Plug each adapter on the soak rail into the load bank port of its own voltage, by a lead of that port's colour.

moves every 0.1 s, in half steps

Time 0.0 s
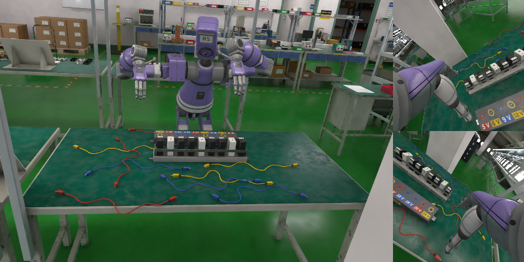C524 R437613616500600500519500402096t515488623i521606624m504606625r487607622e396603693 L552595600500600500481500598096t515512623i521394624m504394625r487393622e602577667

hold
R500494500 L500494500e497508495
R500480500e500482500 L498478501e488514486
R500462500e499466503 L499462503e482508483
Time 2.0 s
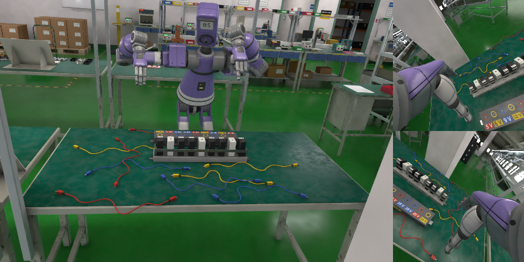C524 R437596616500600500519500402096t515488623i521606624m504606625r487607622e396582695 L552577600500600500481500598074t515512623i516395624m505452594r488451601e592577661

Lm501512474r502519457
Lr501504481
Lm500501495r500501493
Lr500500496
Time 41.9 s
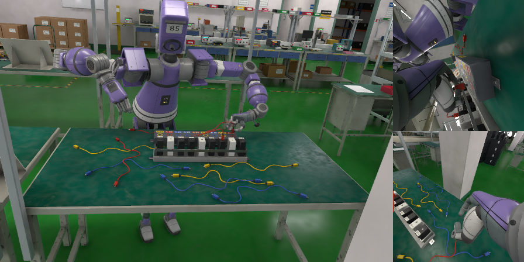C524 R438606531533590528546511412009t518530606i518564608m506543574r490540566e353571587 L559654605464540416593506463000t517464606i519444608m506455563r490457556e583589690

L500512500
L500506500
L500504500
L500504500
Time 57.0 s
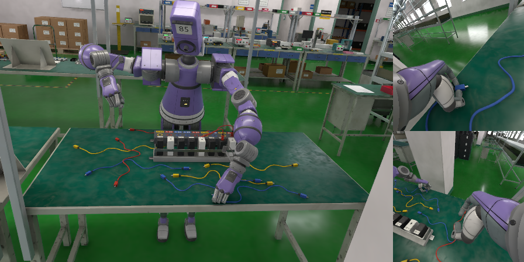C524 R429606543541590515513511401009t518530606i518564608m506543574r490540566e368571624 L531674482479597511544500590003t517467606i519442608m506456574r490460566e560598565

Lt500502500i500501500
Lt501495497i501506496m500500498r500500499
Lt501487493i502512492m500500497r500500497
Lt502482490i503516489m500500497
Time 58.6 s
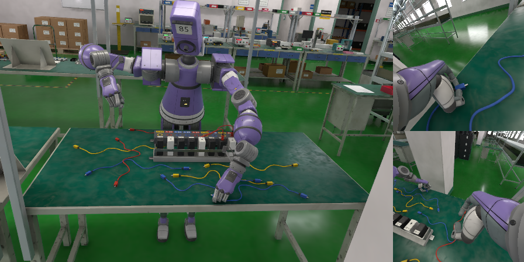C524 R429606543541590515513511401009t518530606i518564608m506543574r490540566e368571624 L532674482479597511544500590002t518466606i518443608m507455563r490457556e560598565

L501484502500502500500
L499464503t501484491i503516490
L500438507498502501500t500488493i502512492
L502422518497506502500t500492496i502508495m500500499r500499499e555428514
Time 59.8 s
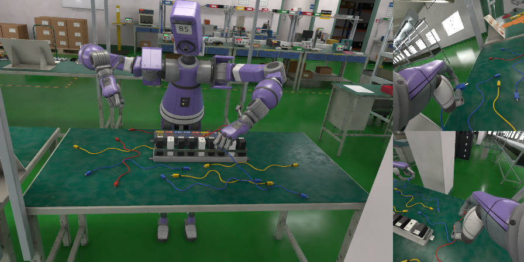C524 R429606543541590515513511401009t518530606i518564608m506543574r490540566e368571624 L532630506468595493568527568002t517465606i519443608m507455563r490457556e595569585

L502456561479526512500
L502462558479526512500
L503466555477526513500t503482489
L502470554476526511500
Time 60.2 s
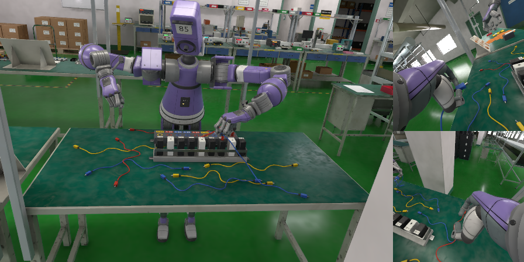C524 R429606543541590515513511401009t518530606i518564608m506543574r490540566e368571624 L532621518459590484576544548002t518466606i519443608m507455563r490457556e606574597

L502474551476526511500
L502476547474524512500
L501480545474524512500
L501484545474524512500
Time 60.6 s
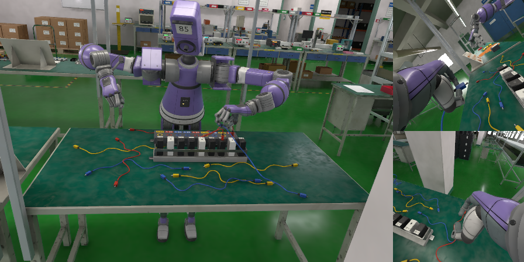C524 R429606543541590515513511401009t518530606i518564608m506543574r490540566e368571624 L532616529448582475579557523002t519466606i519443608m507455563r490457556e612581606

L500486543474522512500
L499486542474522512500
L499488539473522510500t501484490i503516489
L500492536472522511500t501488493i503512492m500500499r500499499
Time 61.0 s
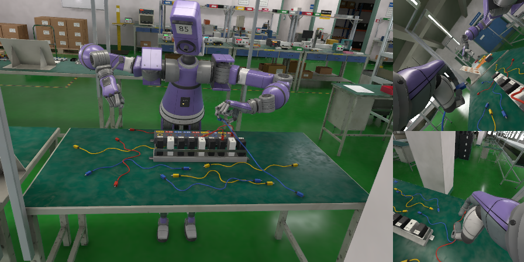C524 R429606543541590515513511401009t518530606i518564608m506543574r490540566e368571624 L531612538437571469575566498002t519466606i519443608m507455563r490457556e615587612

L499494534472520511500t500492496i501508495
L498496533471520510500
L498496530471520510500
L498498530472520509500m500500501r500501501
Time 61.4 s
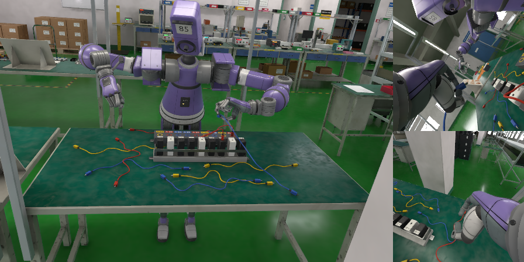C524 R429606543541590515513511401009t518530606i518564608m506543574r490540566e368571624 L531611545427558465568568472002t518466606i518443608m507455562r490456555e616590615

L499502527471520507500
L498504526469518508500
L497504524469518508500
L497506524468518506500
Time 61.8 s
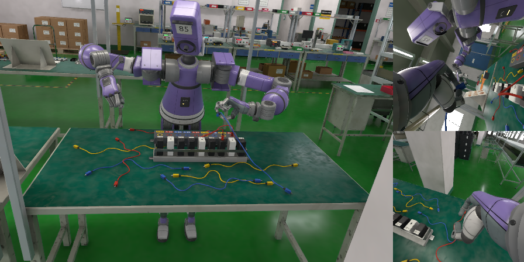C524 R429606543541590515513511401009t518530606i518564608m506543574r490540566e368571624 L530611550419545463558562447002t518466606i518443608m507455563r490457556e616593616

L497510521468518506500
L497512521470518505500
L498514518469518504500
L495516515468518502500e495504484
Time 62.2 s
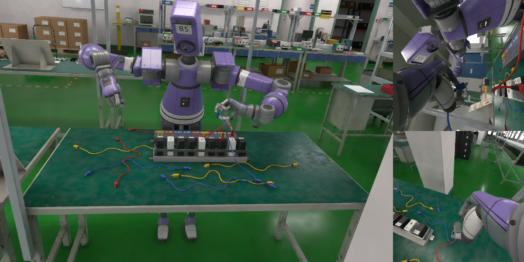C524 R429606543541590515513511401009t518530606i518564608m506543574r490540566e368571624 L529613555412533465547548426002t518466606i518443608m507455563r490457556e615595615

L494518513468516502500
L496520512468516502500
L495528511467516500500
L496532508468516499500
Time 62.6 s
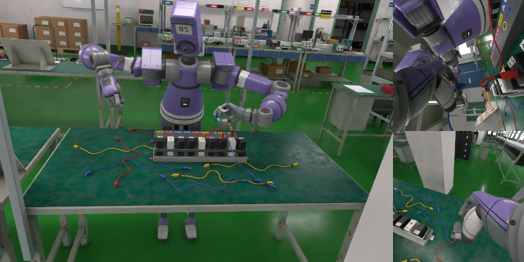C524 R429606543541590515513511401009t518530606i518564608m506543574r490540566e368571624 L528618557408524469537528412002t518466606i518443608m507455563r490457556e614597612

L494542506468516499500
L493548504470514498500
L495552503479510497500
L498552501486506497500
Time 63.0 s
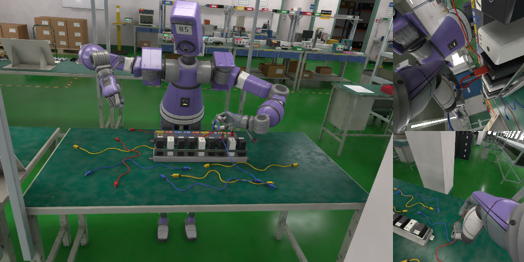C524 R429606543541590515513511401009t518530606i518564608m506543574r490540566e368571624 L527629558405519474529510405002t518466606i518443608m507455563r490457556e611601609

L500540500493504497500
L499524498496502498500
L500514500
hold
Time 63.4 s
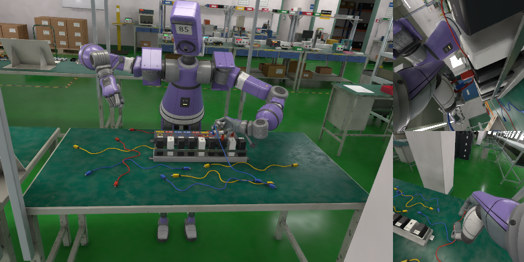C524 R429606543541590515513511401009t518530606i518564608m506543574r490540566e368571624 L527634558405519475527507404002t518466606i518443608m507455563r490457556e610603608

L500500500
Lt500490496i502510495
hold
hold
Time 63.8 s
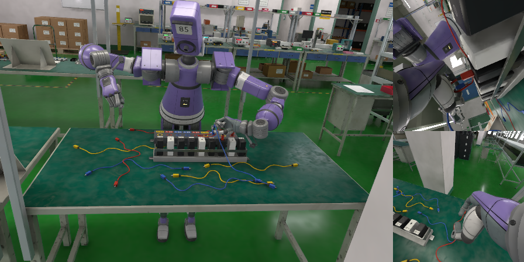C524 R429606543541590515513511401009t518530606i518564608m506543574r490540566e368571624 L527634558405519474527507404002t518466607i518443609m507455563r490457556e610603608

hold
hold
hold
hold
L500508500502500499500
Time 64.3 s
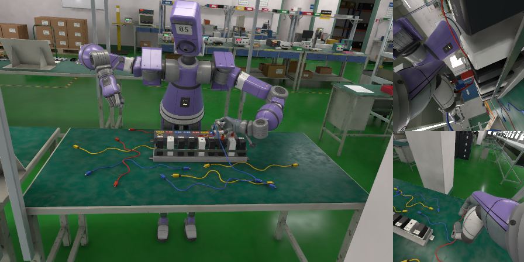C524 R429606543541590515513511401009t518530606i518564608m506543574r490540566e368571624 L527634558405519474527507404002t517466607i518443609m507455563r490457556e610603608

L497514499502498496500
L497514499
L500512500
hold
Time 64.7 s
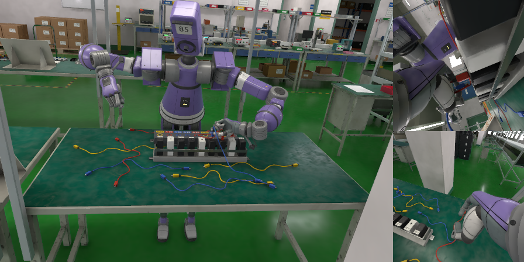C524 R429606543541590515513511401009t518530606i518564608m506543574r490540566e368571624 L526637558406521474528508404002t517466607i518443609m507455563r490457556e610604608

L500502500
hold
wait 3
L499498498496500498500
L499496496492500496500
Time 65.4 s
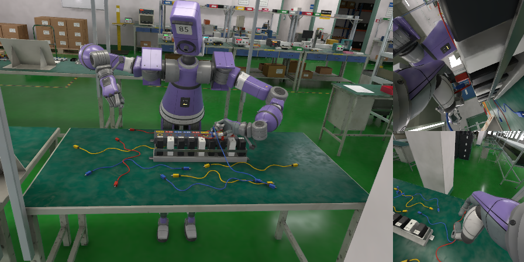C524 R429606543541590515513511401009t518530606i518564608m506543574r490540566e368571624 L526637558406522474528506404002t517466607i518443609m507455563r490457556e610604608

L500498493490502492500
L500502493490502492500e501488494
L498508494492500496500
L501510497496500498500
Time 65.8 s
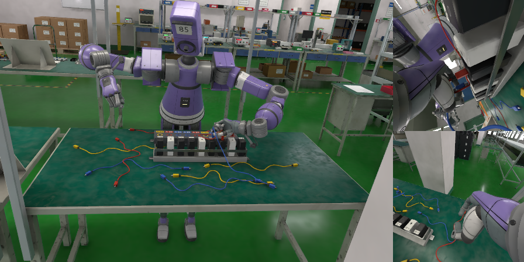C524 R429606543541590515513511401009t518530606i518564608m506543574r490540566e368571624 L526637557407524473528498404002t517466607i518443609m507455563r490457556e610602607

L501508504
L502506513t501489494i502511493
L503504522t502487493i503513492
L505502526t502485492i503515491
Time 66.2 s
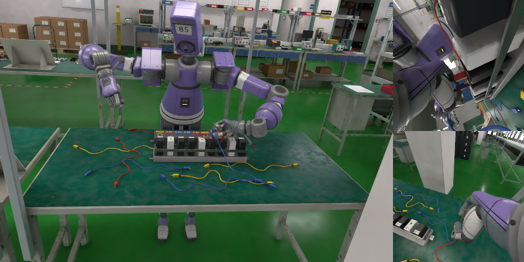C524 R428606543541590515513511401009t518530606i518564608m506543574r490540566e368571624 L526638559407525473527498404002t517466607i518443609m506455563r490457556e611602608

L506502524t502483490i503516489
L504502521t502482489i504518488
L502500513t502486492i503514491m500500499
Lt502490495i501510494r500499499
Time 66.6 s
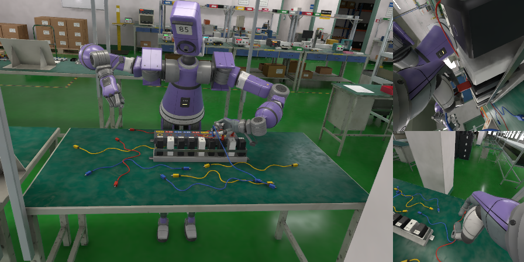C524 R429606543541590515513511401009t518530606i518564608m506543574r490540566e369571624 L527638563407525473528498404002t517466607i518443609m507455563r490457556e613601612

L500498493
L498494482
L497492478
L497492478
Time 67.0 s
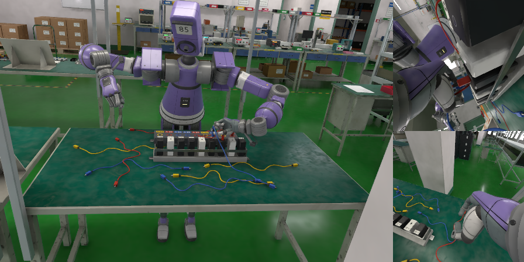C524 R429606543541590515513511401009t518530606i518564608m506543574r490540566e368571624 L527637560407525473527498404002t517466607i519443609m507455562r490456555e612602609

L498494487
hold
hold
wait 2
L503494493
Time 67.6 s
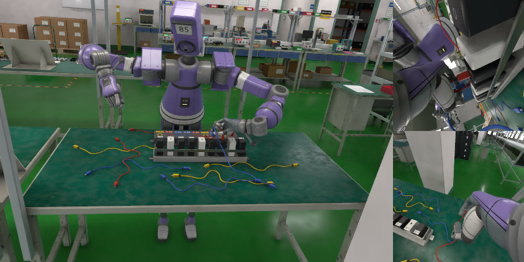C524 R429606543541590515513511401009t518530606i518564608m506543574r490540566e368571624 L526636559407525473528498404002t517466607i519443609m507455562r490456555e611602608

L506490484
L509492473497498499500
L508498468
L505500475
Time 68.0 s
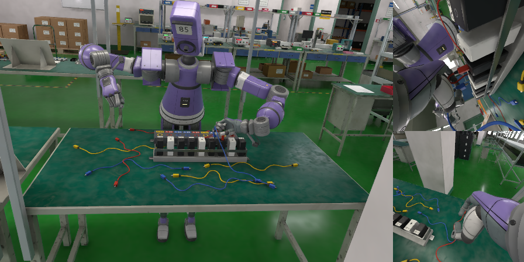C524 R429606543541590515513511401009t518530606i518564608m506543574r490540566e368571624 L528635554407525472528497404002t517466607i519443609m507455562r490456555e610602606

L505500485
L504500492
L501500497
hold
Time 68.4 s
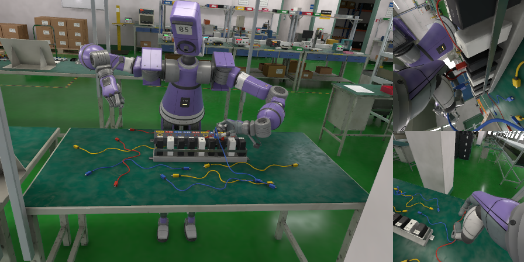C524 R429606543541590515513511401009t518530606i518564608m506543574r490540566e368571624 L529635551407525472528497404002t517466607i519443609m507455562r490456555e609602604

hold
hold
L497508507
L494514516497502499500
L490512525496502501500
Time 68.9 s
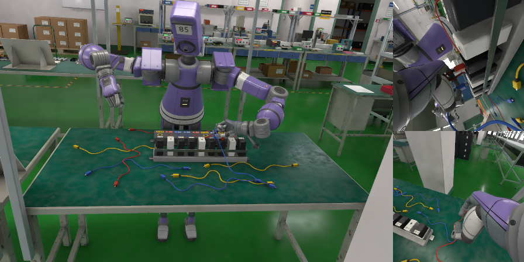C524 R429606543541590515513511401009t518530606i518564608m506543574r490540566e368571624 L528637553407524472528496404002t517466607i519443609m507455562r490456555e609603605

L488506529497500499500
L490502525
L495500518
hold
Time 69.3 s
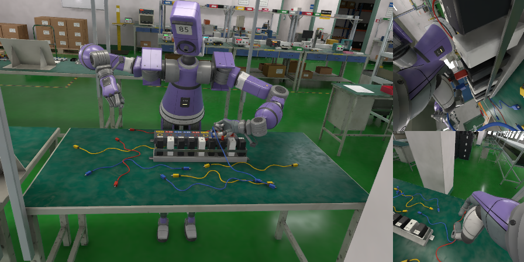C524 R429606543541590515513511401009t518530606i518564608m506543574r490540566e368571624 L526637558407524472528495404002t517466607i519443609m507455562r490456555e611603608

hold
hold
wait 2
L501500502499500503500e499496498
L501500502502500506500e499498498
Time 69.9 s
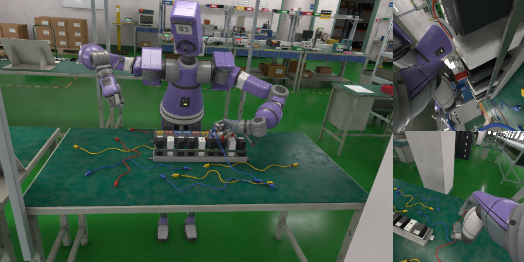C524 R429606543541590515513511401009t518530606i518564608m506543574r490540566e368571624 L526637559407523472527495404002t517466607i519443609m507455562r490456555e611602608

L502500499504500509500
L500502500504500509500
L500502500502500506500t501489494i502511493m500500501r500501501
L502506499501500504500t501487493i502513492
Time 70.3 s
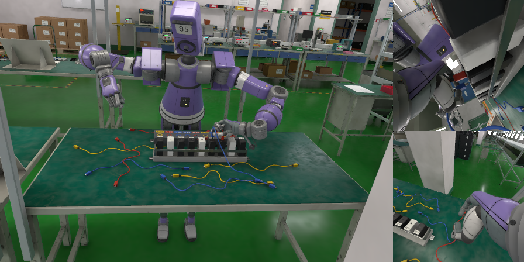C524 R429606543541590515513511401009t518530606i518564608m506543574r490540566e368571624 L526637559406519473527499404002t517466607i519443609m506455562r490457555e610603608

L502508499t502485492i503515491
L500508500t502484491i502516489
L500508500t503482489i502518487
Lt503480488i504520486
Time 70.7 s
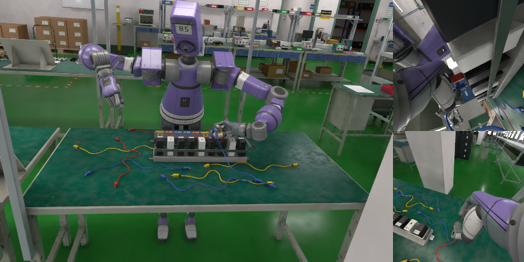C524 R429606543541590515513511401009t518530606i518564608m506543574r490540566e368571624 L526639559406518473528499404002t517466607i519443609m506455563r490457556e610604608

L502506499
L502508499
L500510500
hold
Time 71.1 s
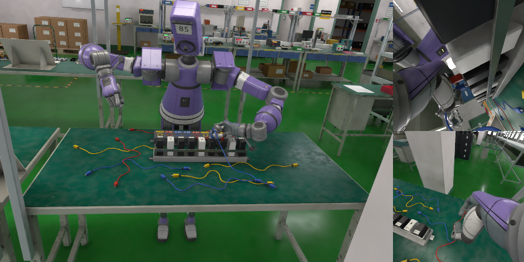C524 R428606543541590515513511401009t518530606i518564608m506543574r490540566e368571624 L526639559406518473528499404002t516465607i518443610m506455563r490457556e610604608

L502510499
hold
hold
hold
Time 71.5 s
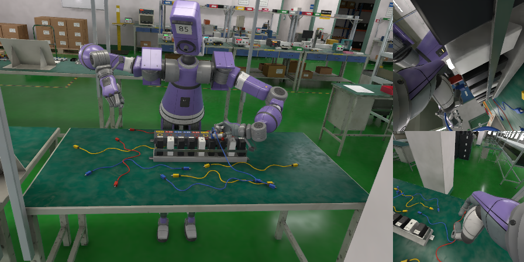C524 R428606543541590515513511401009t518530606i518564608m506543574r490540566e368571624 L526640559406518473527499404001t515465606i518443610m506455563r490457556e610604608

hold
hold
hold
L502508496507500503500
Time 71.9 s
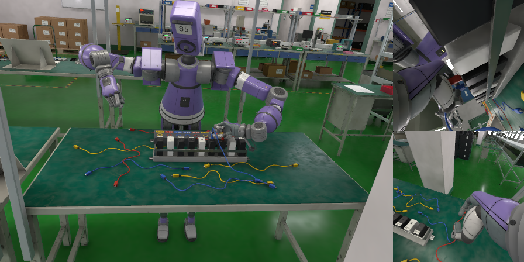C524 R429606543541590515513511401009t518530606i518564608m506543574r490540566e368571624 L526640559406518473528500404001t515465606i518443610m506455563r490457556e610605608

L503510493512500504500
L503512493509500503500
L502512496
L503514498
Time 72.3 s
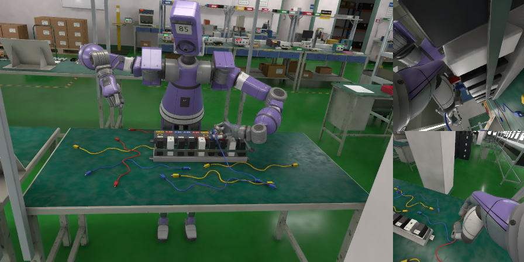C524 R428606543541590515513511401009t518530606i518564608m506543574r490540566e368571624 L526640558405519474528505404002t515465606i518443610m506454563r490457556e609606607

L503516498
L503518498
L505520497
L505520497
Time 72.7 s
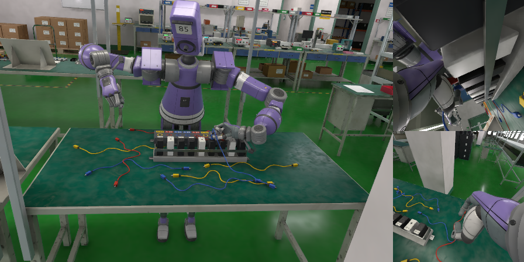C524 R428606543541590515513511401009t518530606i518564608m506543574r490540566e368571624 L526641558405519474528505404002t515465606i518443610m505454563r490457556e609606607

L502518496
L502518496
L503518498
L505520497
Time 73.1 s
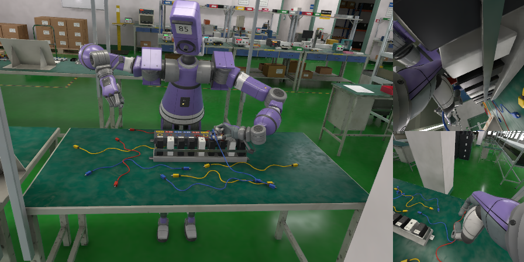C524 R428606543541590515513511401009t518530606i518564608m506543574r490540566e368571624 L526642558406520474528505404001t514465606i518444609m505454562r490457556e609606607

L505520497501500504500
L505520497
hold
L504520495
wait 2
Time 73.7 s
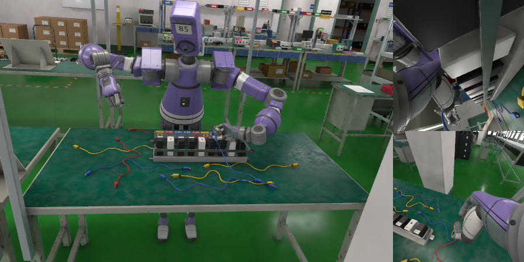C524 R428606543541590515513511401009t518530606i518564608m506543574r490540566e368571624 L526642558406519474528505404000t514464606i518444609m505454562r490457556e609606606

L503512498499500503500t505485491i503516489m501501500
L503504501498500501500t505489494i503512492
L503500501t504491496i502510494
L503496501t503493497i501508495
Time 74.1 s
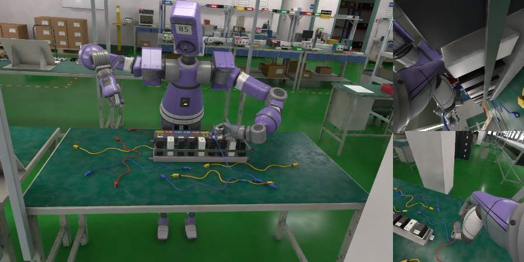C524 R428606543541590515513511401009t518530606i518564608m506543574r490540566e368571624 L526642558406521473528504404002t516465606i519444609m505454562r490457556e609606607

Lt502494497i501507496
Lt502495498i501506497m501501501
Lt501495498i501505497m501501502r500500501
Lm501502503r500501502
Lt501496498i501504497m501502503r500501502
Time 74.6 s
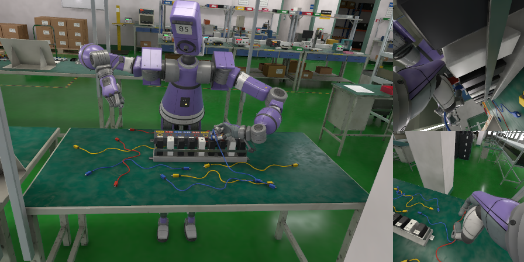C524 R429606543541590515513511401009t518530606i518564608m506543574r490540566e368571624 L526641559406520473528504404002t517466607i518444609m506454563r490457557e609606607

Li501504498m501502503r500501502
Lm500501503r500501502
Lt500496499m500501503r500501502
Lm500501503r500500502
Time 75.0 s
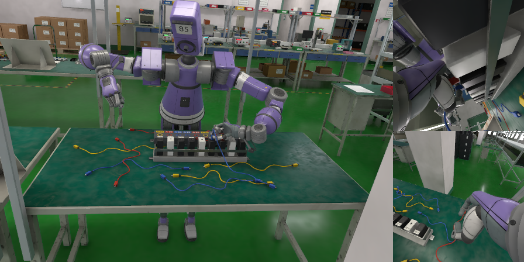C524 R429606543541590515513511401009t518530606i518564608m506543574r490540566e368571624 L526641559406520473528504404002t518467607i519444609m506455566r490459560e609606607

L500500500500500500500m501501503r500500502
hold
hold
hold
L500500500500500500500
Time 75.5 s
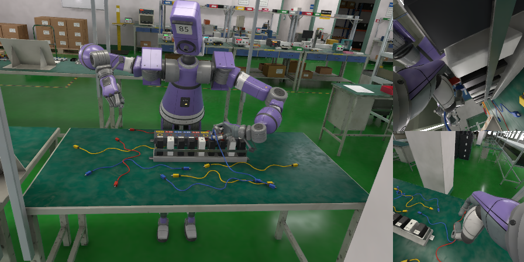C524 R429606543541590515513511401009t518530606i518564608m506543574r490540566e368571624 L526641559406521473528504404002t518467607i519444609m506455567r490459561e610605607

hold
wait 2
Lt500496498
Lt500497498i500501498m500501503r500500501
Lt500501499i500497499m500502504r500501503
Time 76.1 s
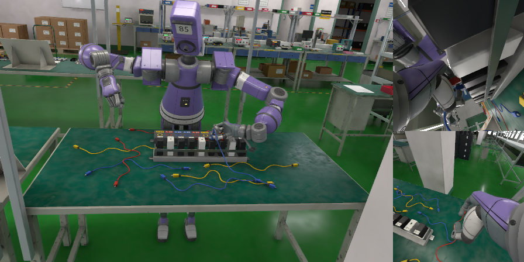C524 R429606543541590515513511401009t518530606i518564608m506543574r490540566e368571624 L526641559406521473529504404003t518467607i519443609m506456568r490459562e610605608

Lt500503500i499493498m500500504r500501504
Lt500504501i499493499m500499504r500501504
Lt499503500m500499505r500500502
L499502498t500501499
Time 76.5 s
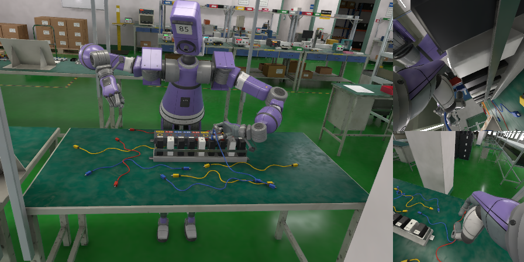C524 R429606543541590515513511401009t518530606i518564608m506543574r490540566e368571624 L526640559406521473529504404011t518471607i518436608m506455570r490460566e610605608

L506494501501502504500m500500505
L512484504
L520474506t500499500m500501505
L523466506i500501500m500502503
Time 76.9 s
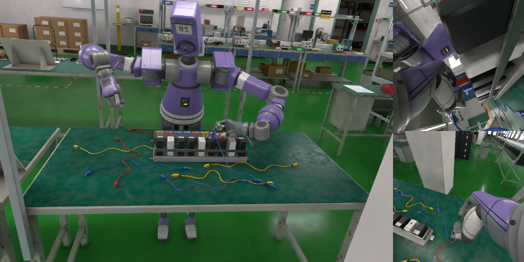C524 R429606543541590515513511401009t518530606i518564608m506543574r490540566e368571624 L530636560406520473528504404010t518470606i518435608m506456576r490460566e611604609

L520472506m500501500
L514482503m500500498
L506492501m500500498
L501496502m500500499
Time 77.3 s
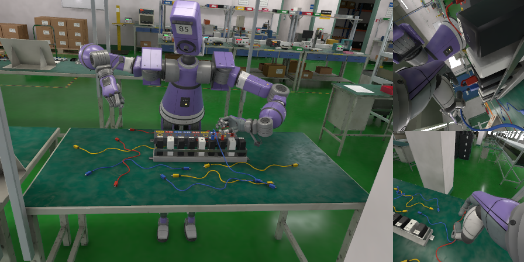C524 R429606543541590515513511401009t518530606i518564608m506543574r490540566e368571624 L532633560406519474528504404009t518470607i518436608m506457575r490460566e613601612

hold
hold
hold
R517496496t500499500i500501500 L513488498
R537490490499502498500 L528472499504498499500
